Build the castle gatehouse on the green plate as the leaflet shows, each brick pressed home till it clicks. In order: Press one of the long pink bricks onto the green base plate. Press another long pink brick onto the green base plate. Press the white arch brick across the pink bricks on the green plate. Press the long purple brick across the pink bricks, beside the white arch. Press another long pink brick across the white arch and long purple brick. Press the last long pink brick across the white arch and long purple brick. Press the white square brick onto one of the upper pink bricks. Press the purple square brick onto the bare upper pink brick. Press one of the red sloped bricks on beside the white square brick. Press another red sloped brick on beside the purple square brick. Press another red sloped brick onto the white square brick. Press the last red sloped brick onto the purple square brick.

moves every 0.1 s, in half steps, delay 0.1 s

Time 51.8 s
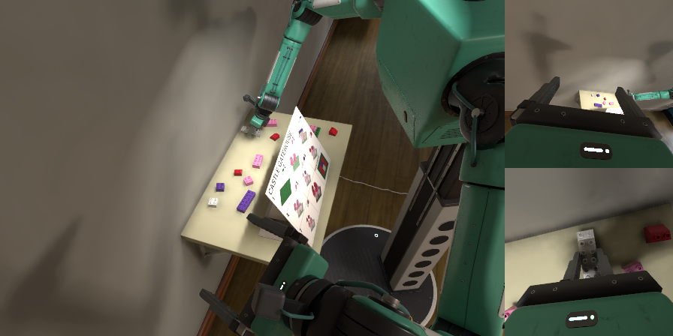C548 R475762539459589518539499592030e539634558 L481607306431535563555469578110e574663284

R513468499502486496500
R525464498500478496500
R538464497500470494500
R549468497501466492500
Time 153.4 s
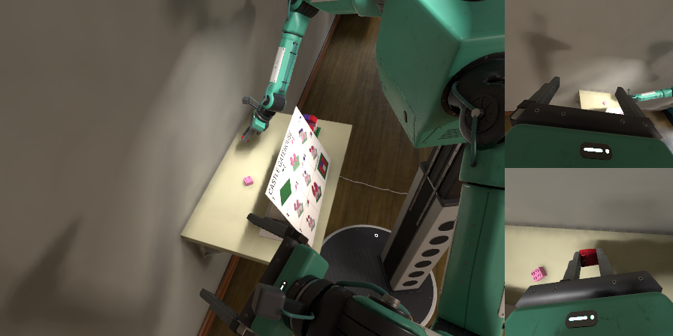C548 R471745513439579495505510599031e538627561 L481607306431535563555469578110e574663284

R584474574499506502500e572458546
R591476567500506500500
R598480555501508498500
R605482544503512499500
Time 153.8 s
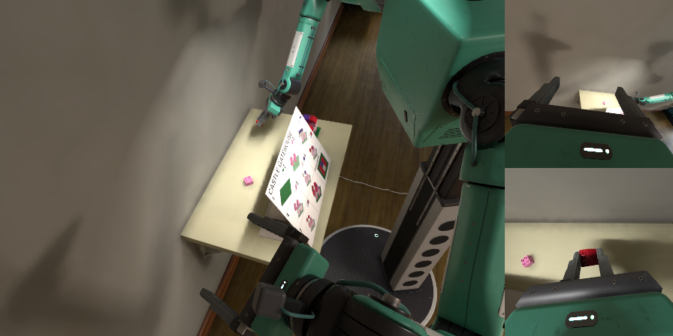C548 R488739529439579496509511599031e554618571 L481607306431535563555469578110e574663284

R610484533505514498500
R614488524505514498500
R615492516508516497500
R615496510508516497500
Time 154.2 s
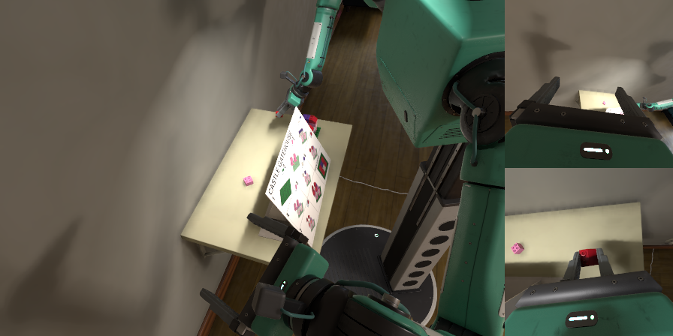C548 R511736536440580504518509598031e567612576 L481607306431535563555469578110e574663284

R607500504509516495500
R596504499507516494500
R576508495506514496500
R556512496505512498500e485522494
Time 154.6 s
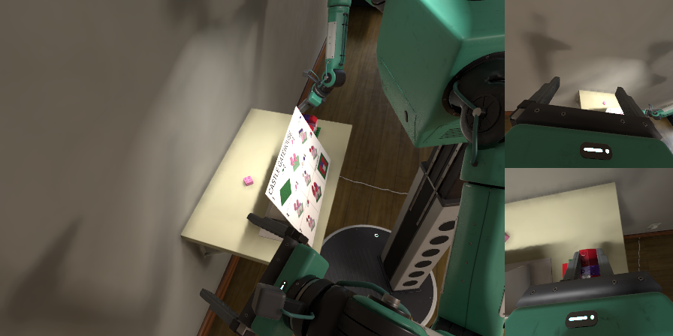C548 R533736538443581516530502595031e571612577 L481607306431535563555469578110e573663284

R533514499
R513510499501504498500
R506506502501502498500
hold
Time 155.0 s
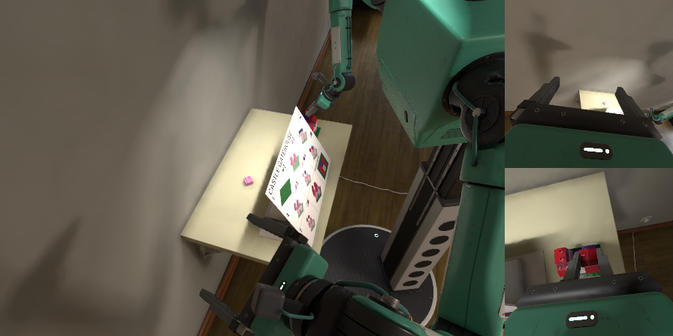C548 R541738537446581521535500594031e569615576 L481607306431535563555469578110e573663284

hold
hold
R488504502503502508500
R478510506505506513500
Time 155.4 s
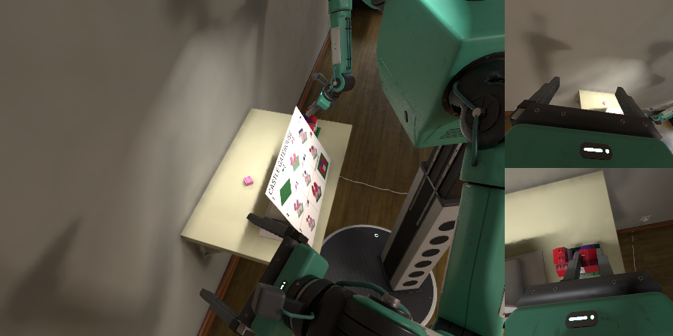C548 R540739537445581521536499593031e569616576 L481607306431535563555469578110e573663284

R482512506
R492508503
R499506502
R502506501
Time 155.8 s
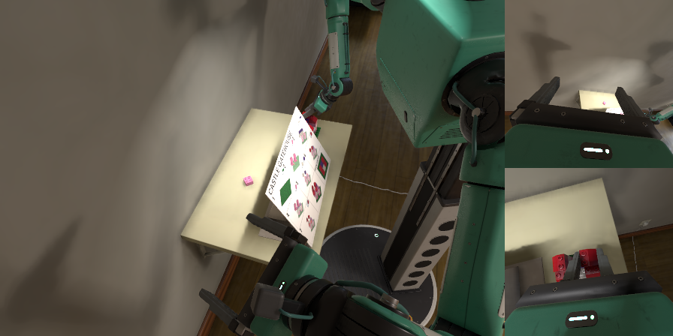C548 R537741538442578524538499593031e566620575 L481607306431535563555469578110e573663284

R501504498
hold
R502500501
R502502505
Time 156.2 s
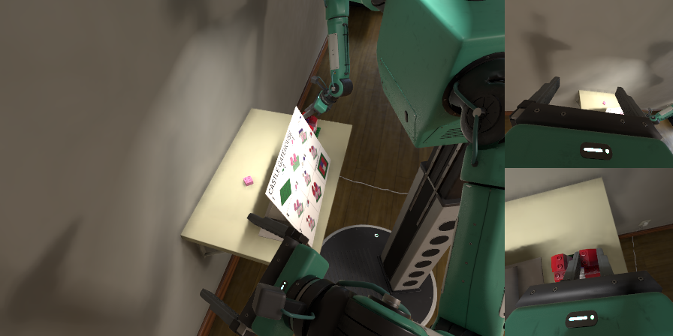C548 R537742538442578525538499593031e566620574 L481607306431535563555469578110e573663284

R500502504
R497504501
R498512499
R500522500
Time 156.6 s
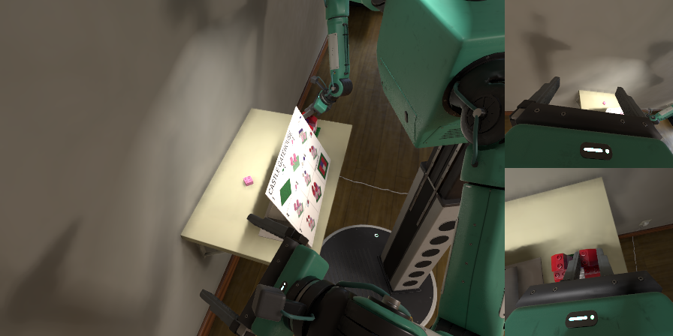C548 R537742538442578524538499593031e566620574 L481607306431535563555469578110e573663284

R500522500498500499500
R502522501497500497500
R502522501
R502520501
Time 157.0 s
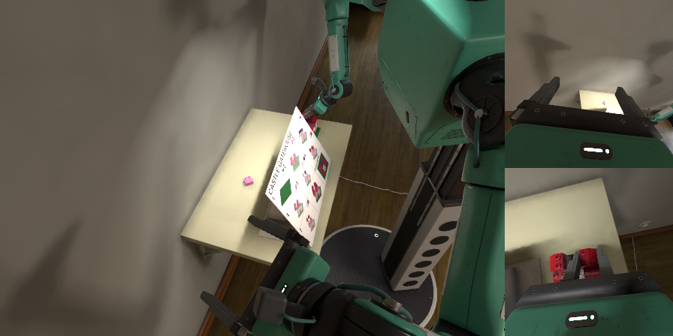C548 R537743538441577525538499592031e565622574 L481608306431535563555469577110e573663284

R502510501497500497500
R502500501496500498500
R502498501
R503498499498500499500
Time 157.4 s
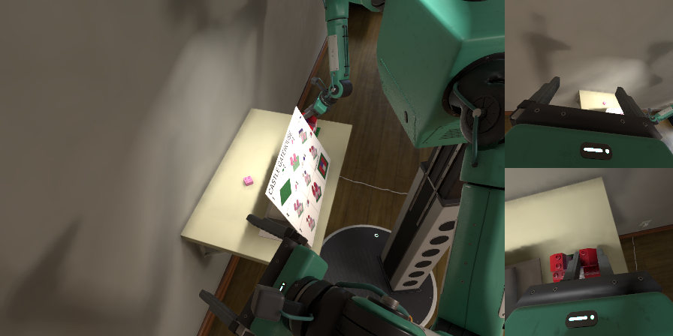C548 R537743538441577525538499592031e565622574 L481608306431535563555469578110e573663284

hold
hold
hold
hold
R502500501
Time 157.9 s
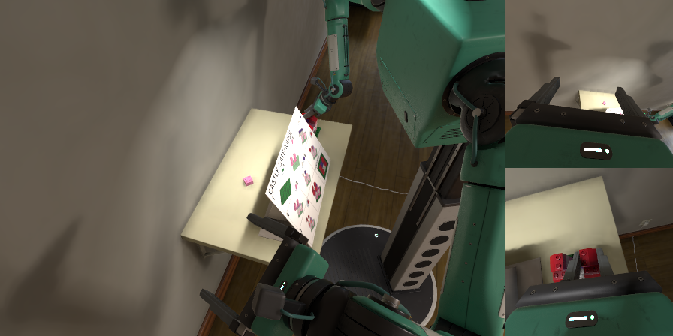C548 R537743538442578524538499592031e566621574 L481607306431535563555469578110e573663284

R502502501
hold
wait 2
R502502501500500500521
R502498501
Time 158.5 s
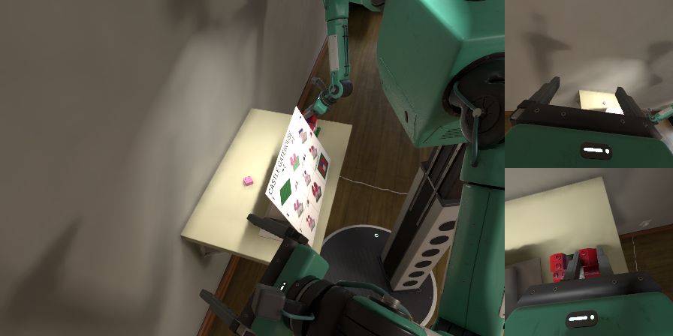C548 R537743538441577525538499592031e565622574 L481607306431535563555469578110e573663284

R502488501
R502472501
R509454504
R521442513
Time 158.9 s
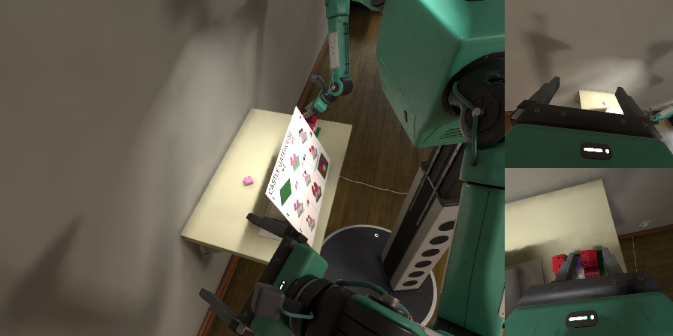C548 R537739538442577525538499592052e567620575 L481607306431535563555469578110e573663284

R547446528
R570458545
R584474557
R584486557
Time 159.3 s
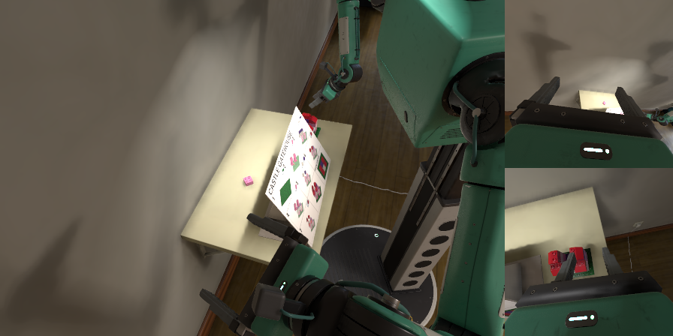C548 R548729546442577525538499592052e575608578 L481607306431535563555469578110e573663284

R575498549
R559506540
R538512527
R524512515
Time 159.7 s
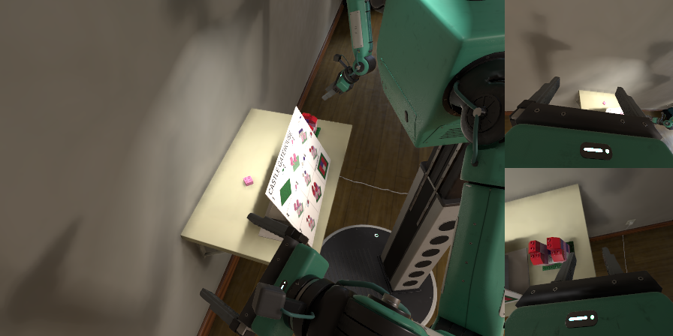C548 R562729555441577525538499593052e580603579 L481607306431535563555469578110e573663284

R513508505
hold
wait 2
R500500500
hold
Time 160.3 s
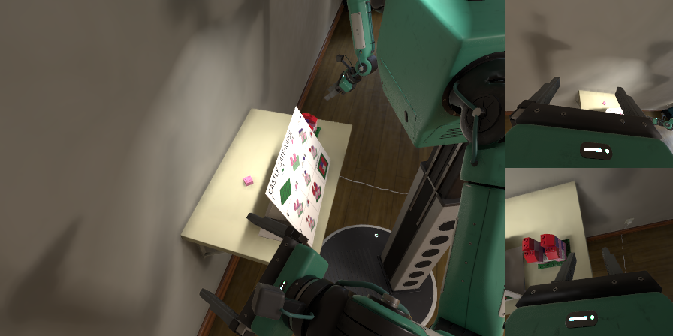C548 R564731557442577525538499592052e579604579 L481607306431535563555469578110e573663284

hold
hold
hold
hold
